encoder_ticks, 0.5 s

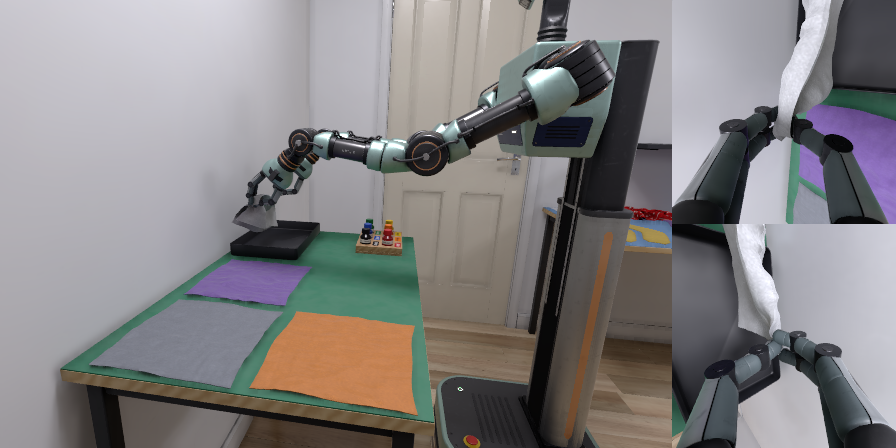R joints 54 -11 44 -3 -55 4, 816 -96 188, 67 14 -73, 74 0 67, 0, tips 0 -11 143, 12 -4 144, -12 1 143. L joints 53 -11 45 -3 -56 4, 815 100 188, 67 -14 -73, -74 0 -68, 0, tips 0 7 146, 12 -4 146, -12 -5 147. Torso joints 717. Base. Camera 405 1085 386, 17 -96 -24, -98 -18 2
2664,1923,2547,2013,1418,2094,0,0,-11,143,12,-4,144,-12,1,143,2657,1925,2559,2011,1415,2093,0,0,7,146,12,-4,146,-12,-5,147,717,0,0,2048

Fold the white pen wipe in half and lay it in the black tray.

2660,1921,2554,2009,1415,2095,0,0,5,134,12,-18,136,-12,-10,137,2652,1926,2569,2013,1411,2092,0,0,-19,130,12,16,136,-12,15,136,717,54,-93,2048
